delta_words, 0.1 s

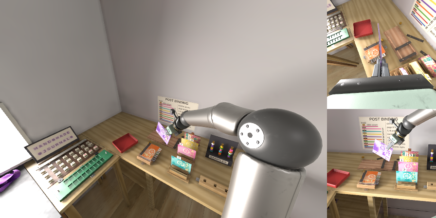R 29 467 565, -42 79 45, 77 4 64, 2. Base. Camera 736, 0 46 89, 100 0 0

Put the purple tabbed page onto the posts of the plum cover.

R left 26 down 3 near 3 tipnear 2 cw 8 tipleft 1 close 2 B500500500
